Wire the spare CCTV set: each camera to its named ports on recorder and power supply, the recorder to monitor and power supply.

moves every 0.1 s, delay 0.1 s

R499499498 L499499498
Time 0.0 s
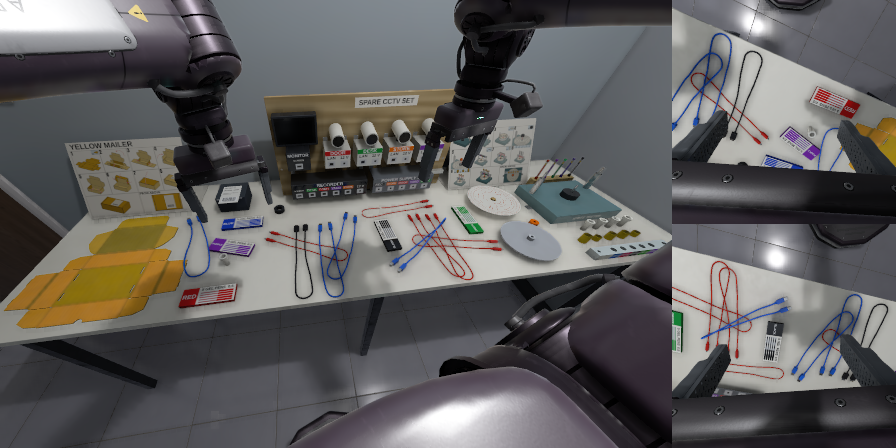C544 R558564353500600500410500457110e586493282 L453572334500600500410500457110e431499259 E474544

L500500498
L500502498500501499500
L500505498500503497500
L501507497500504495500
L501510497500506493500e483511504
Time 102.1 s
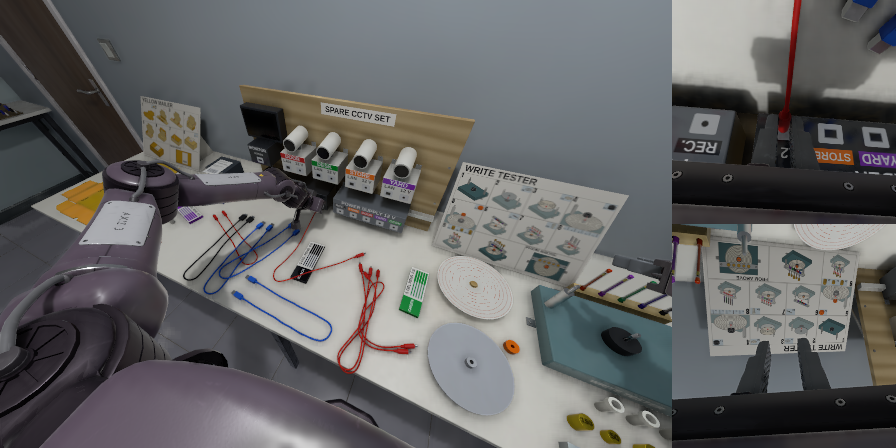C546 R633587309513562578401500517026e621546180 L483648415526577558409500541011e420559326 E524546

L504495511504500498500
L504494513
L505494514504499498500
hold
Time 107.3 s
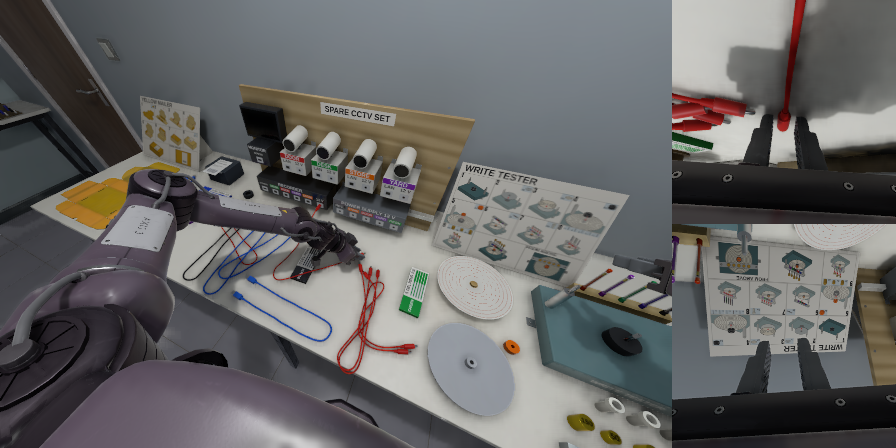C546 R633587309513562578401500517026e620546180 L522661368560576524462500593021e423564326 E524546

L499500500500500500479
hold
L499499499
hold
hold
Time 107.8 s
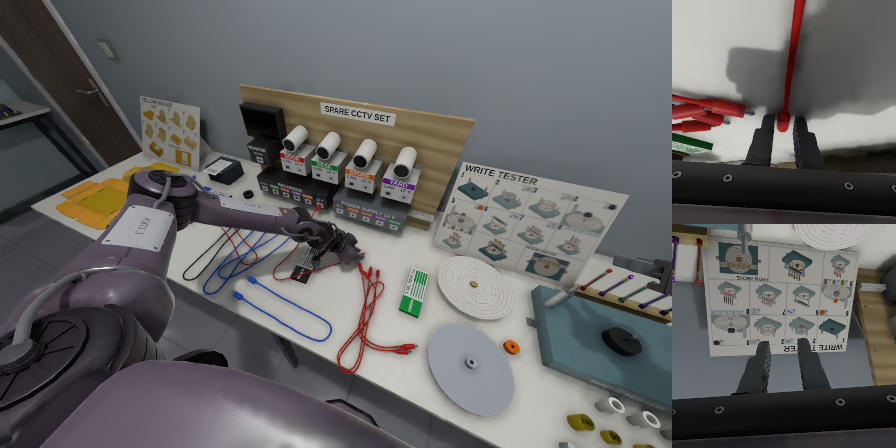C546 R633587309513562578401500517026e620546180 L522662368560576524462500593011e423564326 E524546

hold
L499498500
L498492500
L497484500500499500500
L492476504500494500500e491486498
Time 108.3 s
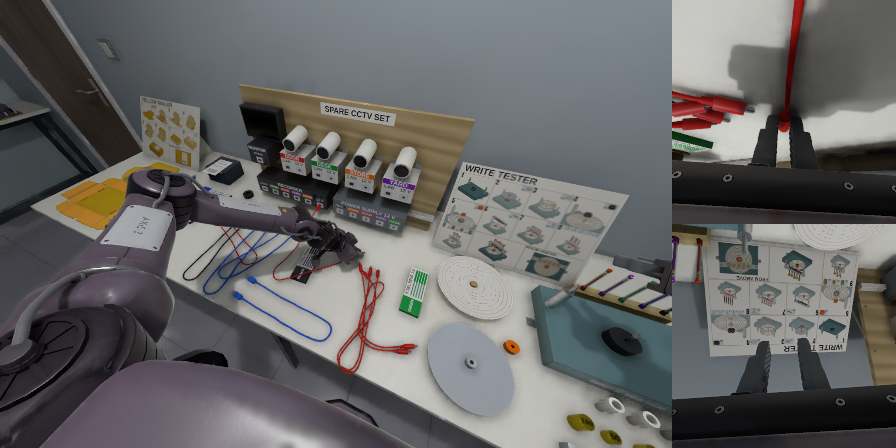C546 R633587309513562578401500517026e620546180 L521659368559577525462500592011e422563326 E524546

L486471507500490500500
L481474510500487500500
L478480513500485500500
L476483515500484500500
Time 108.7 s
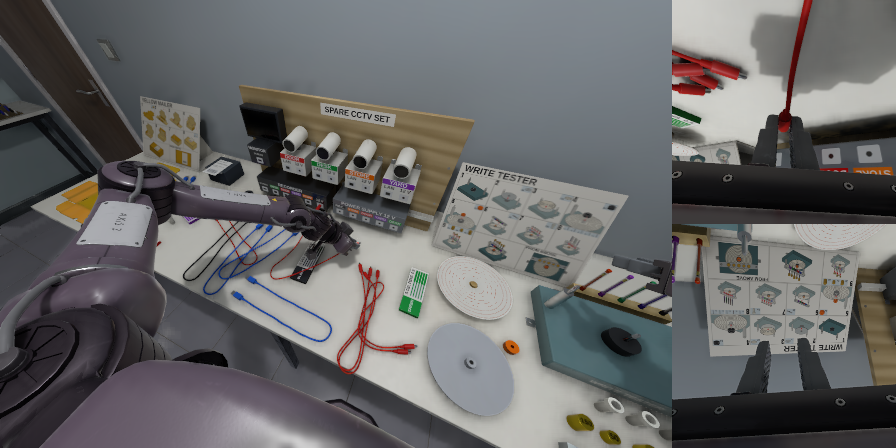C546 R633587309513562578401500517026e620546180 L515649373555577534447500585011e415558323 E524546

L475484518500483500500
L475487523500483500500
L477491527501483500500e499497500
L482498534501483500500e510499506
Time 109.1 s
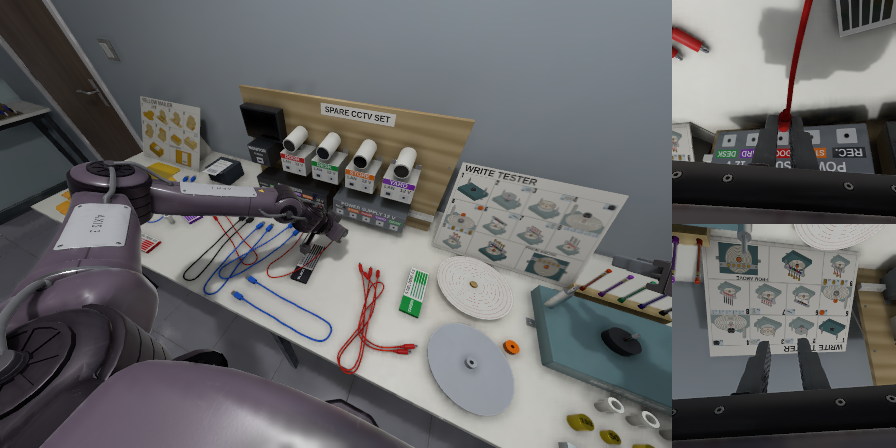C546 R633587309513562578401500517026e620546180 L505643382544577547427500568011e411556321 E524546

L488504538500484500500e519501511
L494510535500485500500
L499513529500487500500
L500511520500490500500
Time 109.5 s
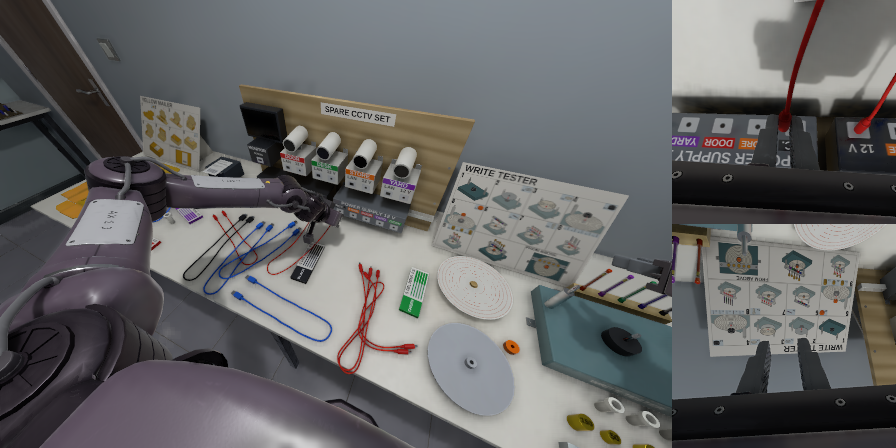C546 R633587309513562577401500517026e620546180 L500645398532576556413500549011e420558326 E524546

L500507512500494500500
L499503505500497500500
hold
hold
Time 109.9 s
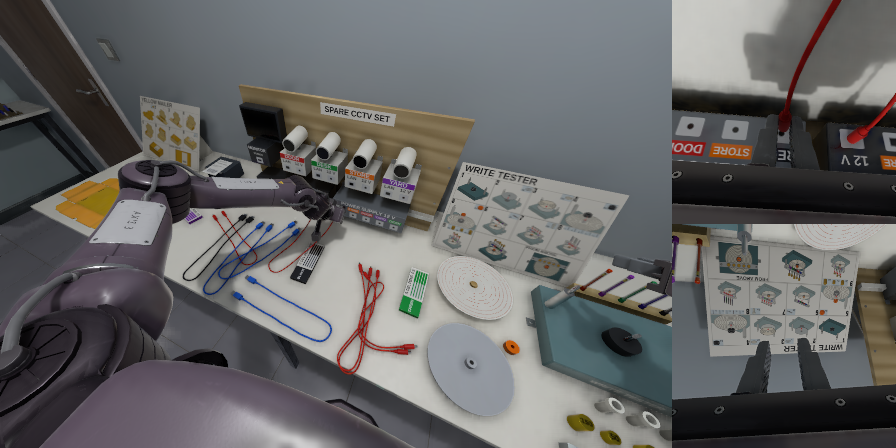C546 R633587309513562578401500517026e620546179 L501648403527577558409500541011e423560327 E524546

hold
L501500501
L502500503499500501500
L503500504
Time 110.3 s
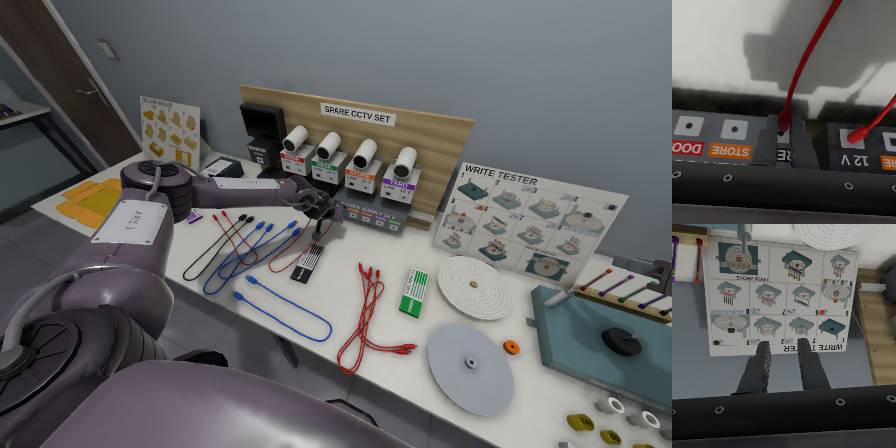C546 R633587309513562578401500517026e620546180 L501649404526577558409500541011e425560327 E524546

L503499505
L502499506
L502498507
L503498507501500499500
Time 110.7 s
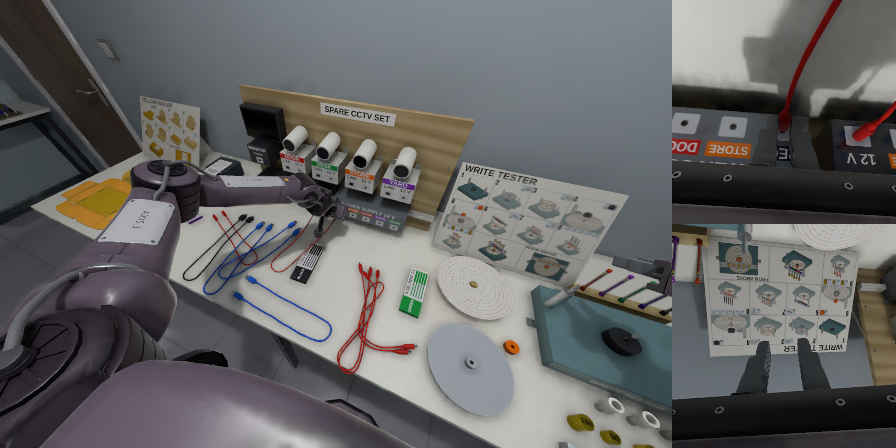C546 R633587309513562578401500517026e620546180 L502649406526578557409500541011e427561328 E524546

L504497509
L504497511503500498500
L504497511
L504497512503499499500
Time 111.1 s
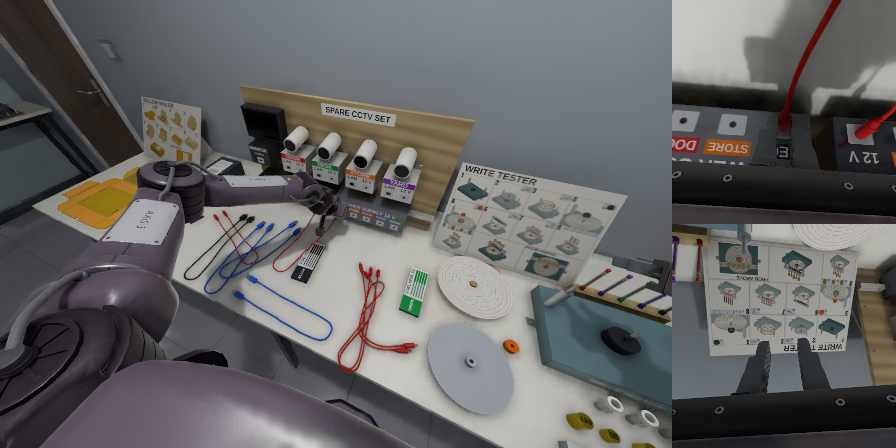C546 R634587309513562578401500517026e621547181 L503649408526577558409500542011e429561330 E524546

L504496513503499498500
L504496512
hold
hold
L501498504502500499500
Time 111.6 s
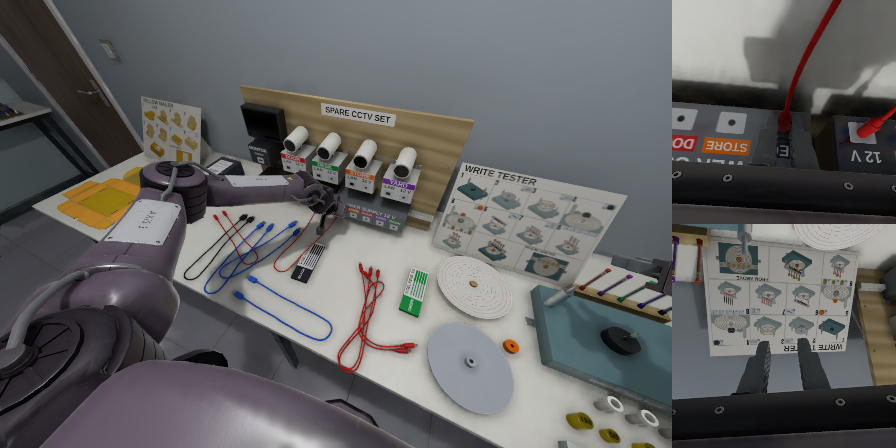C546 R634587310513562578401500517026e621547181 L504649409526577558409500541011e430562330 E524546

L499499501500500500514
L499499500e502496501
hold
hold
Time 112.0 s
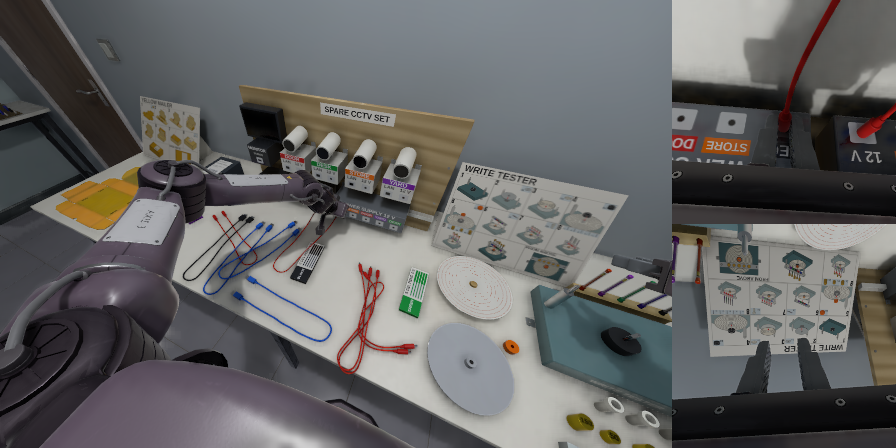C546 R633587309513562577401500517026e621547180 L503648408526578557409500541013e429561329 E524546

L500499498
L498494496
L496488493500499500500
L491484487501496500500
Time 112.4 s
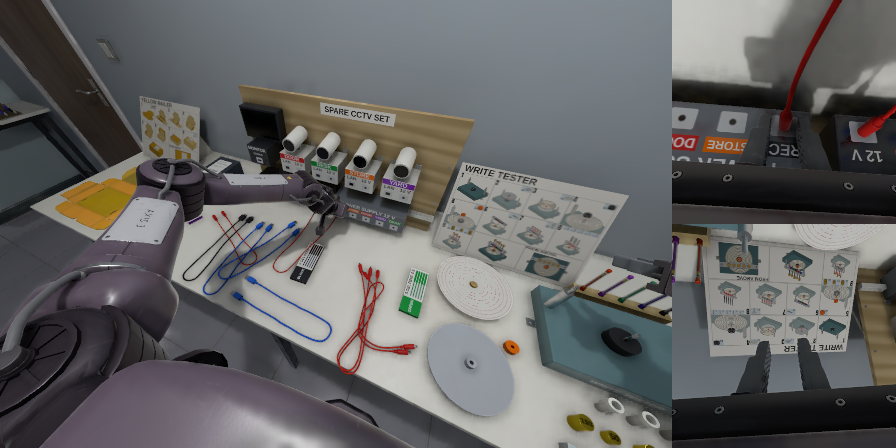C546 R633587309513562577401500517026e620546179 L503647407526577558409500541025e427559328 E524546

L488485480501492500500
L483490473501489499500
L479494469501487499496
L478498470501487500500e486500494
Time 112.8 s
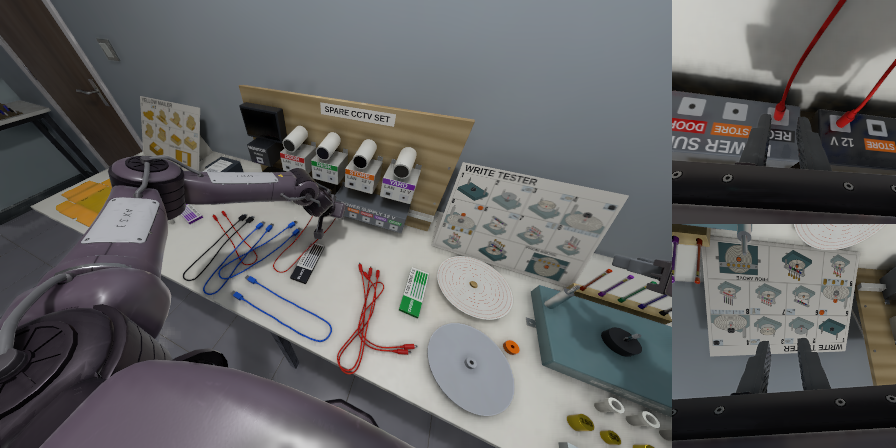C546 R633587309513562578401500516026e620546179 L498642399520576561405500531025e420558326 E524546

L480500474501489500500e491499495
L484501481500493500500e493499496
L489500487500496500500
L494500493500498500500
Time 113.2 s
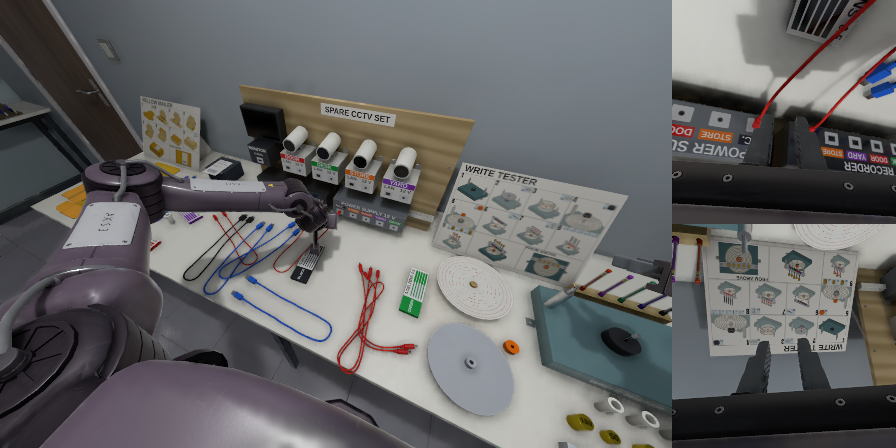C546 R633587309513562578401500517026e620546180 L490642388510576565401500516021e414558323 E524546

hold
hold
hold
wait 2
B500497500
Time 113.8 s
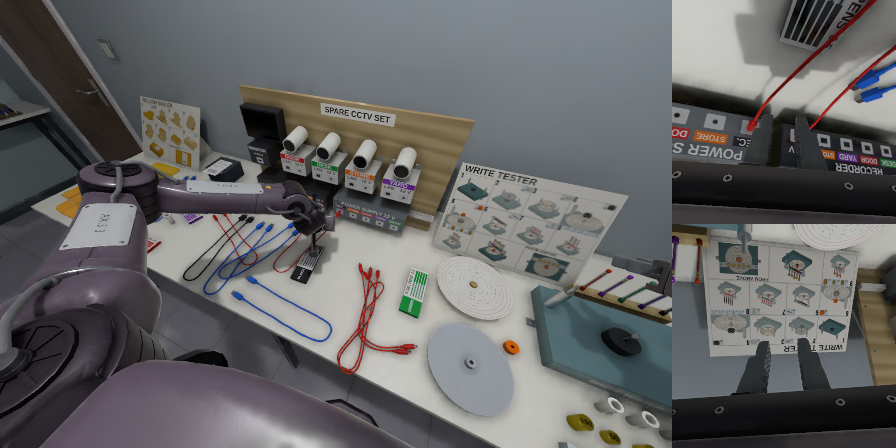C546 R633587309513562578401500517026e620546180 L488642387509576565401500514021e413558323 E524546

B500488500
B500474500
B500462500
R506502495501500501500 B500453500
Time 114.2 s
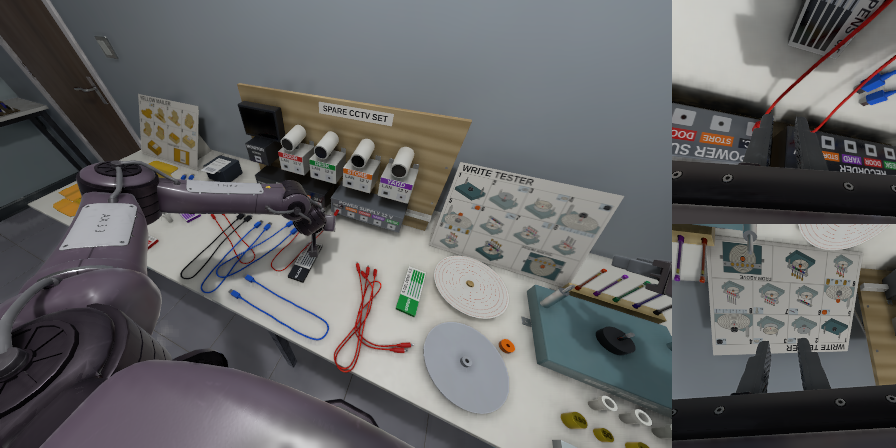C546 R634586309513562577401501517026e625546177 L490642386510576564401501514021e418558321 E524546

B500448500
B500446500
L498500500500499500500 B500449500
L497500500 B500456500
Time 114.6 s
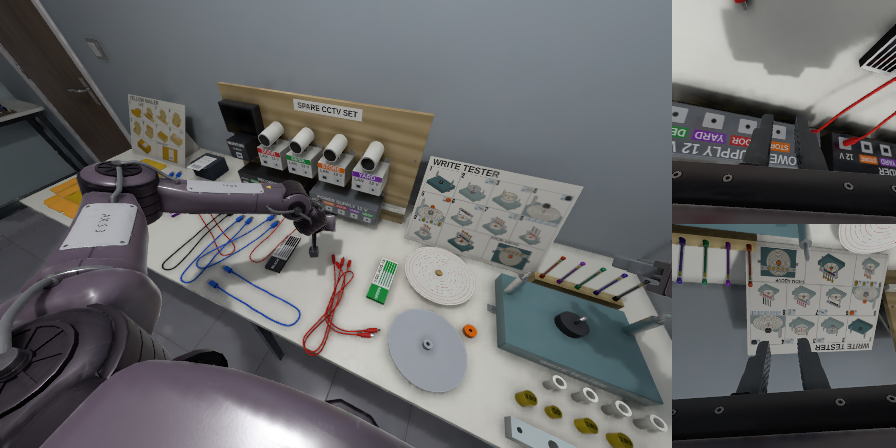C546 R633587309513561578401500517026e620546179 L488642387509576565401500514021e413558323 E524546

B500466500
B500477500
B500490500
R496498501
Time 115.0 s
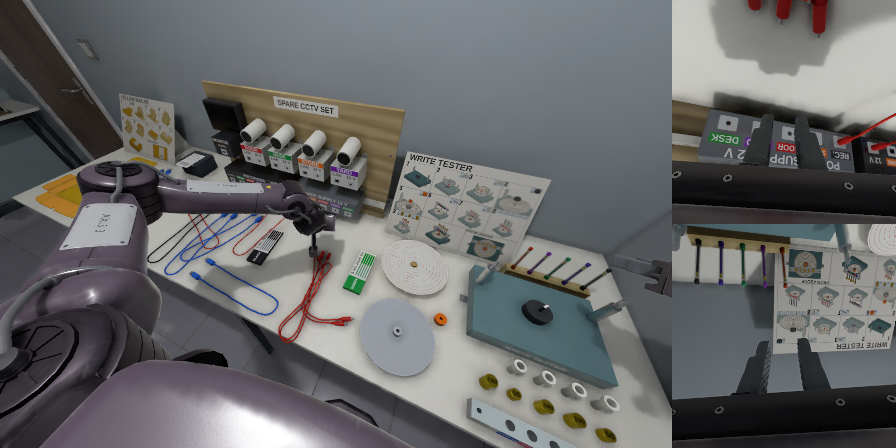C546 R632587309513561578401499516026e619546180 L487642387508576565401500513021e412558323 E524546

hold
hold
hold
hold
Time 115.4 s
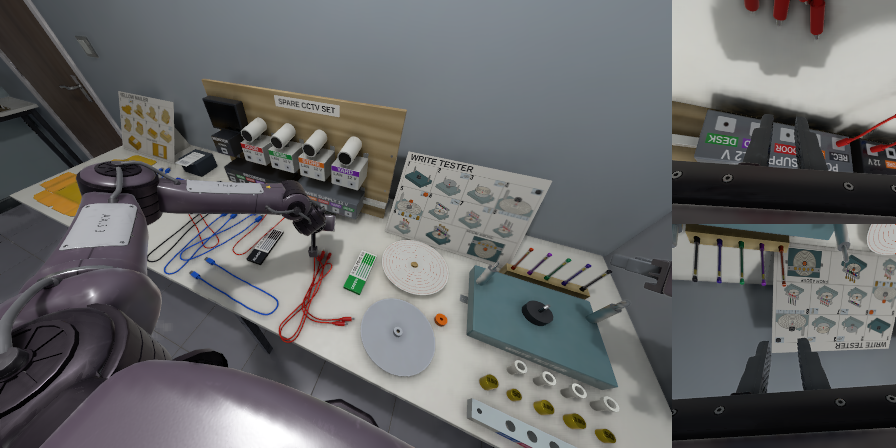C546 R633587309513561578401500516026e621546179 L489642386509576565401500513021e415558322 E524546

hold
hold
hold
L496501494500498500500
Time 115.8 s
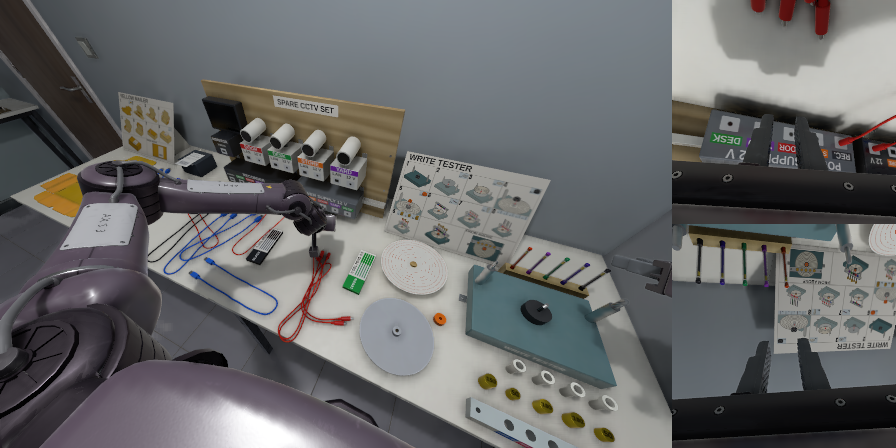C546 R633587309513561578401500517026e620546180 L488642387508576565401500513021e413558323 E524546

L493504487501496500500
L489508480501493500500
L486512475501490500500
L486516474500490500500
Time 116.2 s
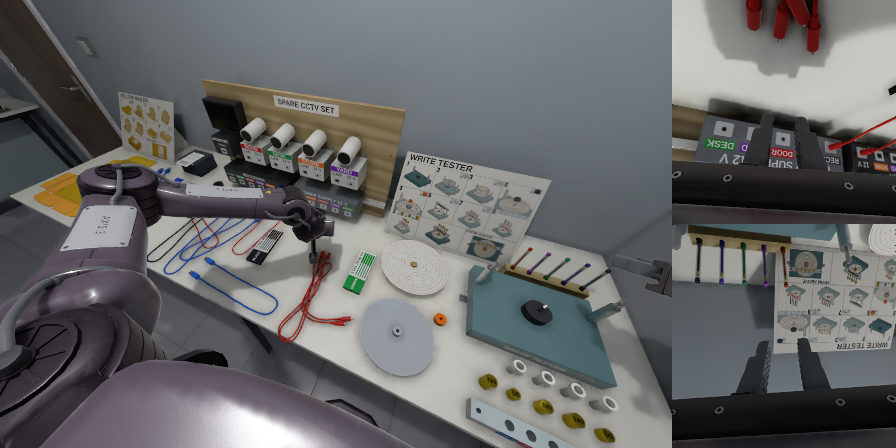C546 R633587309513561578401500517026e620546179 L485644380503575566400500505021e413560322 E524546

L488518477500491500500
L492515483500492500500
L495511490500495500500
L497505495
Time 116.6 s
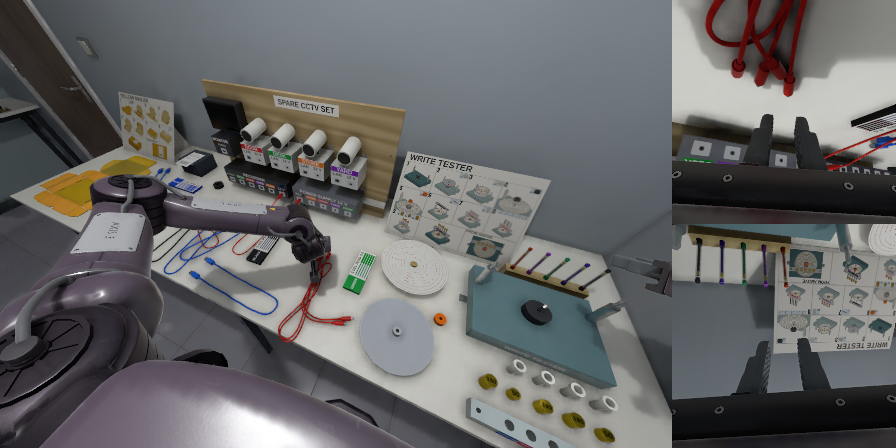C546 R633587309513561578401500517026e620546180 L481652371495575566400500492021e414565322 E524546

hold
hold
hold
L498506503499499500497
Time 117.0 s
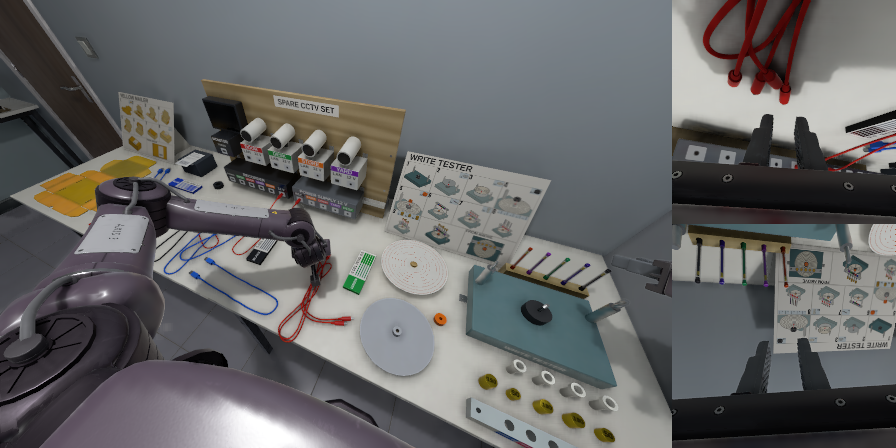C546 R633587309513561578401500517026e620546180 L480652371494575566400500491021e414565322 E524546

L497513507498500499500
L498516507
L498515505499500500500
L499513501
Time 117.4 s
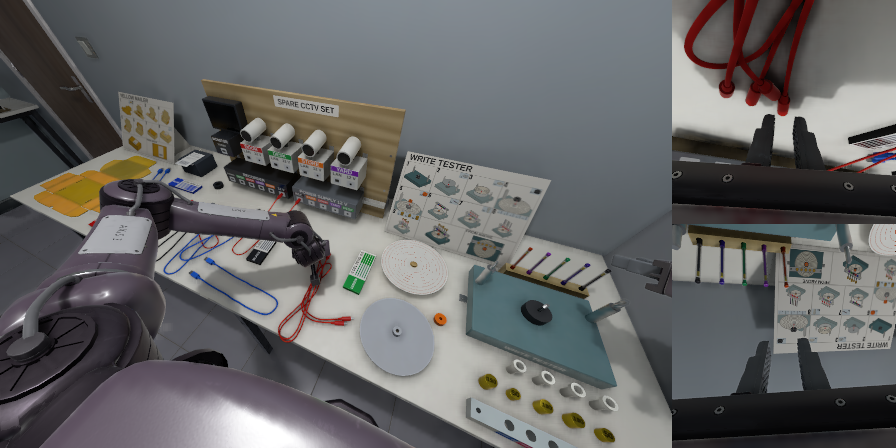C546 R633587309513561578401500517026e620546179 L480659374494577564400500491018e415567322 E524546

L499511499
L499506499
hold
hold
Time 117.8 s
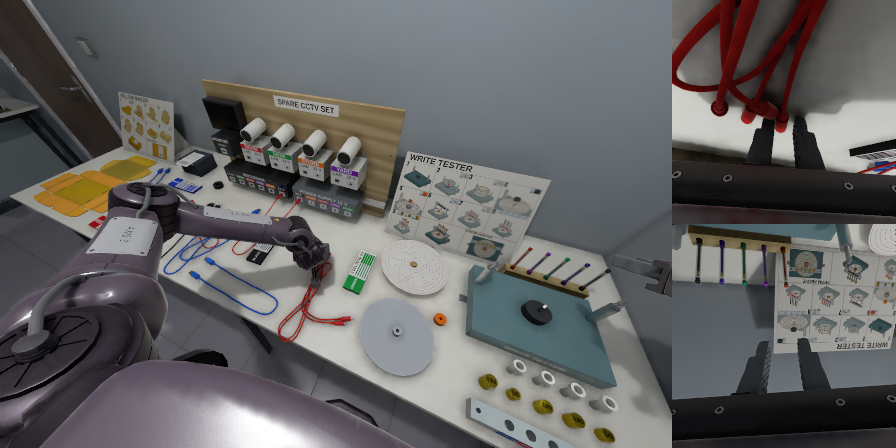C546 R633587309513561578401500517026e620546179 L480662374494577564400500491018e416568322 E524546

L499499499500500499482
hold
L499499499500500500500
hold
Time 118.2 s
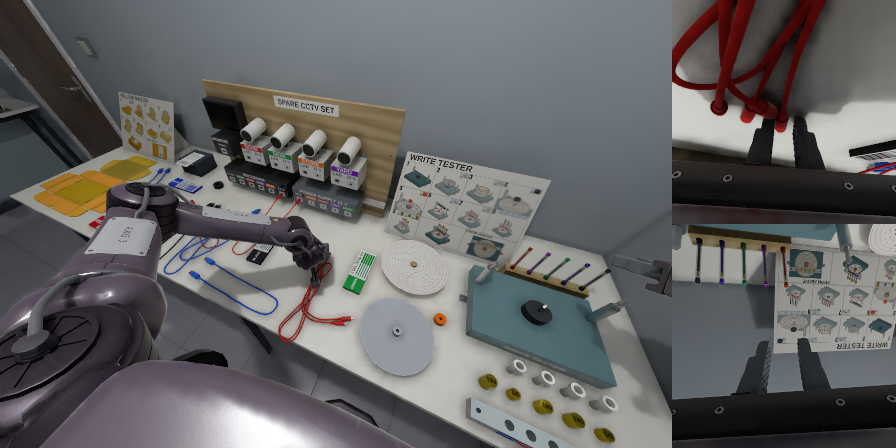C546 R633587309513561578401500517026e620546179 L480662374494577564400500491018e416568322 E524546

hold
hold
L500498500
L499491501
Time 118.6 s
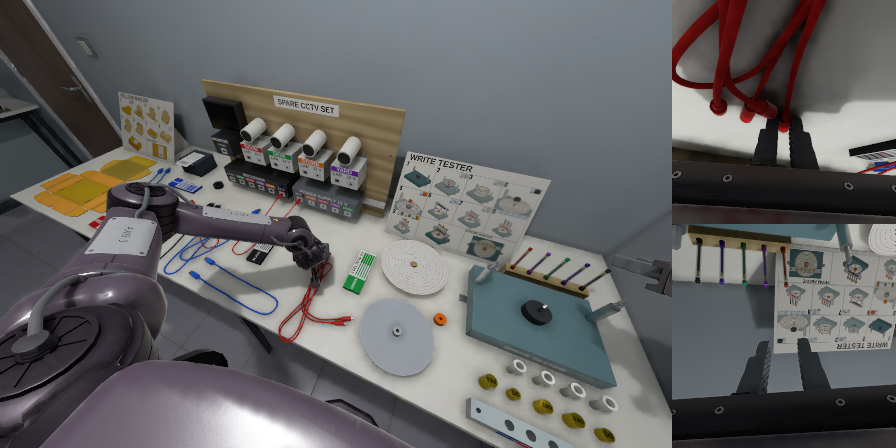C546 R633587309513561578401500517026e620546179 L480662374494577564400500491010e416568322 E524546

L498482503500502500500
L496475513500506500500e489485497
L493472525500510500500e484480495
L490475537501514500500
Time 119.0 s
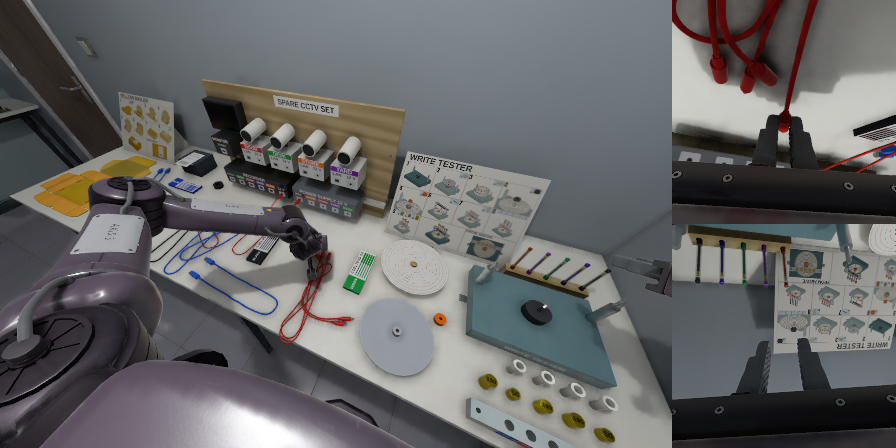C546 R633587309513561578401500517026e620546180 L479654378498577564400500497010e412564321 E524546

L487480545501517500500
L485486548501518499500
L485491548500518499500
L490498545500516500500
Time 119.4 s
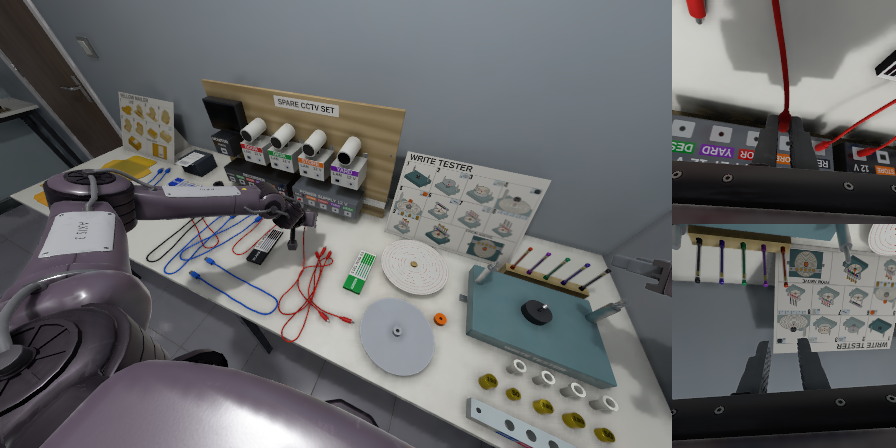C546 R633587309513561578401500517026e621546180 L474646398515576563403500523010e406558317 E524546

L496504541500513500500e519501513
L500507530500509500500
L501506518500506500500
L501504507
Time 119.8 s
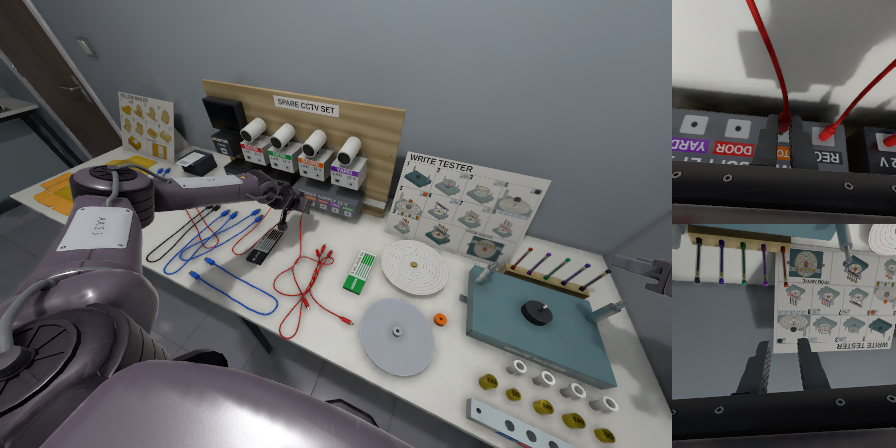C546 R633587309513562578401500517026e620546179 L472649415526577558409501541010e412559321 E524546

hold
L499499498
hold
hold
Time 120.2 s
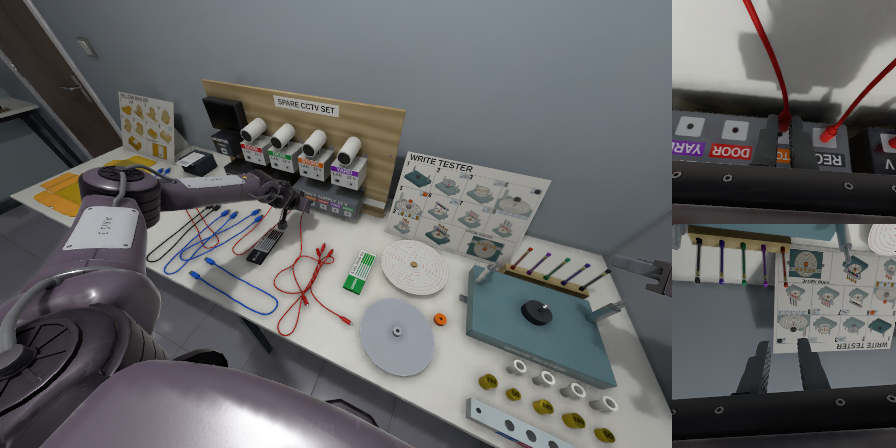C546 R633587309513561578401500517026e620546179 L472649416527577558409501541010e413559322 E524546

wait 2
L500500499
hold
L500499499
hold
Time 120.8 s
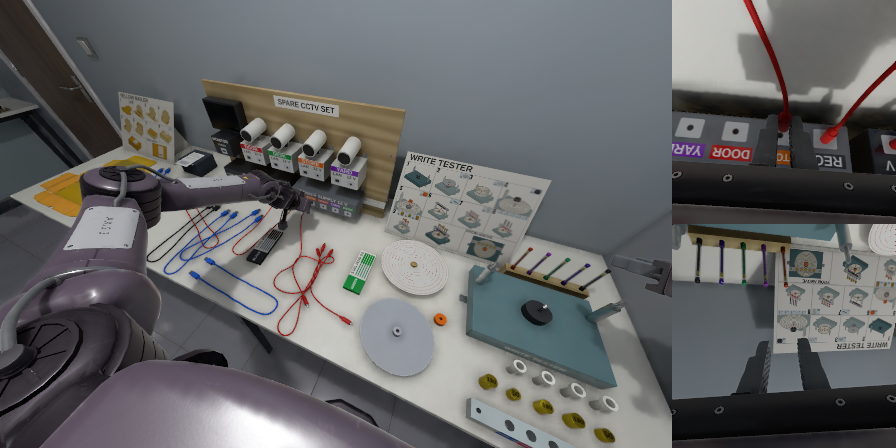C546 R633587309513561578401500517026e620546179 L473649415527577558409501541010e413560322 E524546

hold
L501498500
L502498501500500501500
L503499504
L503499506
L503499506
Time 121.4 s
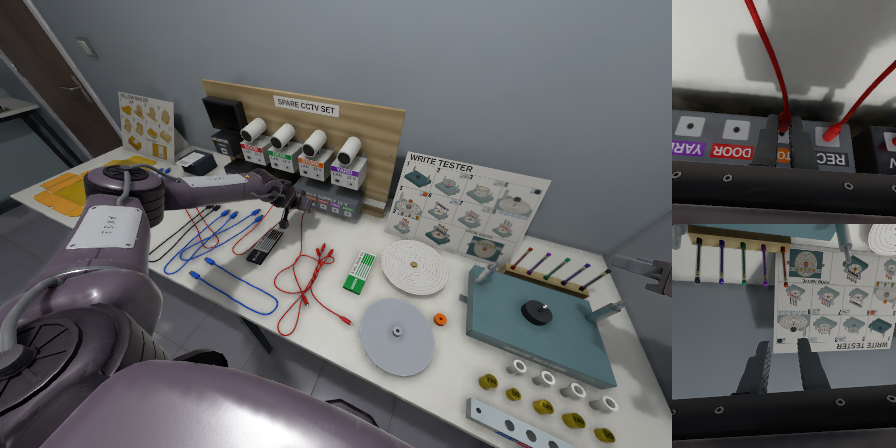C546 R633587309513561578401500517026e620546179 L474649417526577558409500541010e415560323 E524546

L502499507
L503498506501500499500
L503497508502500499500
L503498509503500499500
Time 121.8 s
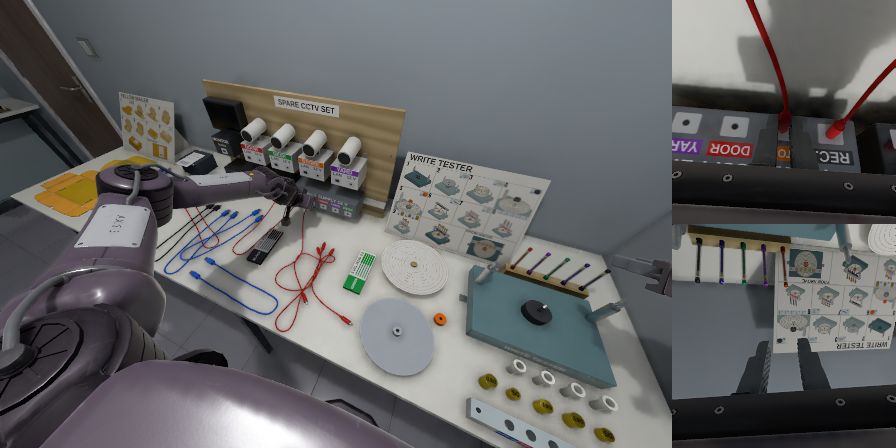C546 R633587309513561578401500517026e621546180 L475649420526577558409500541010e418561325 E524546

L503497510
L503496510503500499500
L503496509
hold
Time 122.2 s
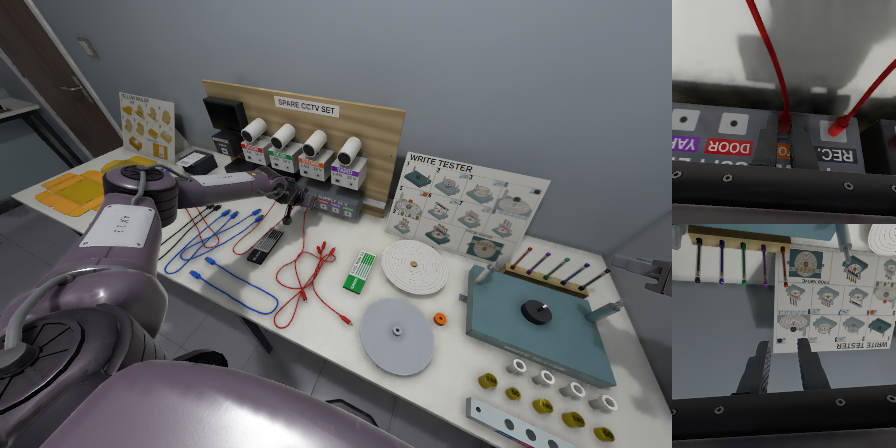C546 R634587309513561578401500517026e621546180 L476649421527577558409500542010e419561326 E524546

hold
hold
L501498504502499499500
L499499500501500500515
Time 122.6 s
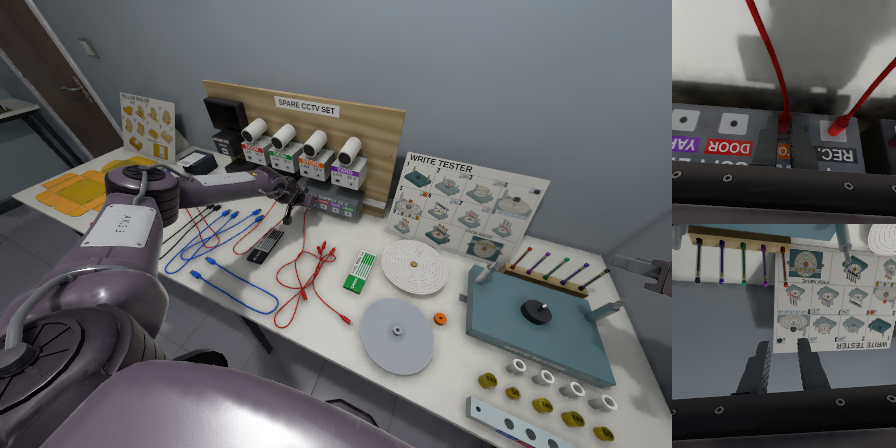C546 R634587310513561578401500517026e621547181 L476649421526577558409500542010e419561326 E524546

L499499499
hold
L500499499500500499500
hold
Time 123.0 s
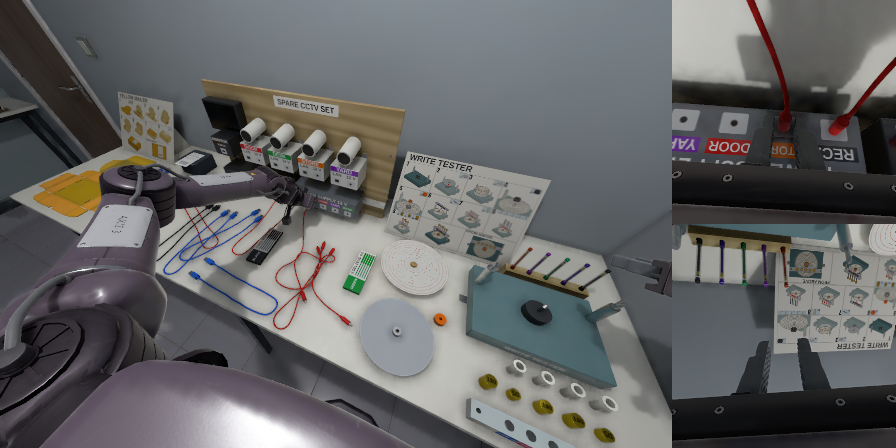C546 R633587309513562578401500517026e620546179 L475649420527577558409500542025e418561324 E524546

hold
L499498498
L498493495500501500500
L497486490500504500500
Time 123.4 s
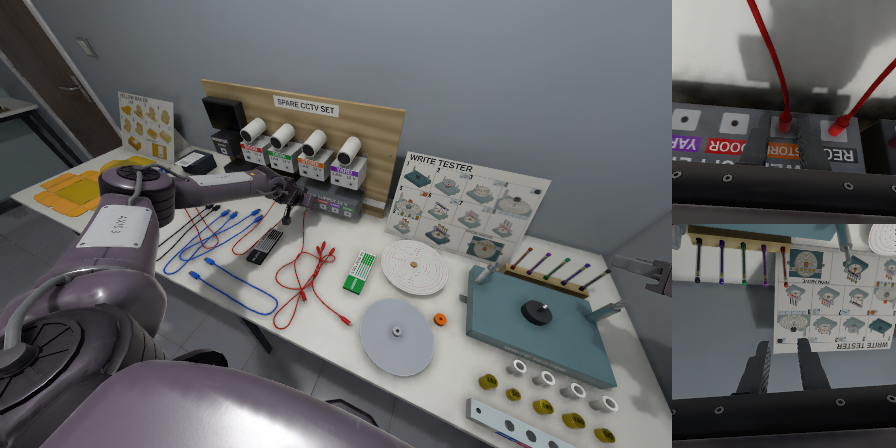C546 R633587309513561578401500517026e620546179 L475648419527577558409500542025e416560324 E524546

L496483482500508501500
L496484476499512501500e482489491
L496487473499515500500e482488490
L496489470499518501493e481491487
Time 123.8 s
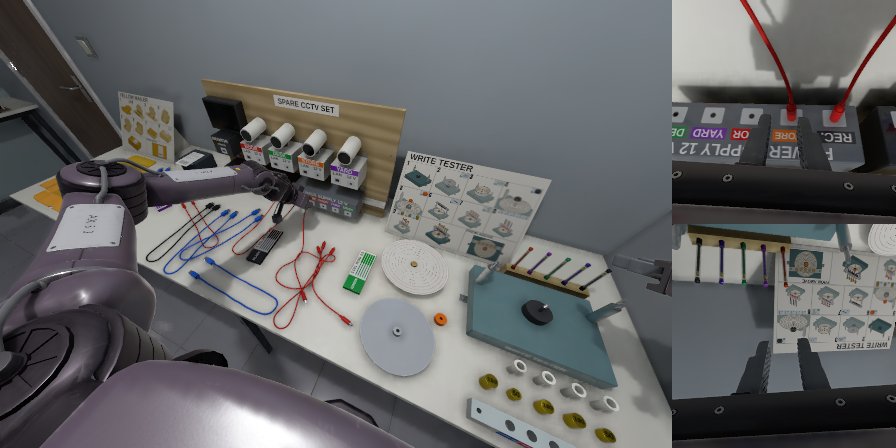C546 R633586309513561578401500516026e620546179 L473641410536578552418500557025e407554319 E524546

L496491469498519501500
L496493470498518501500
L496494470499518501500
L497495470499519501500
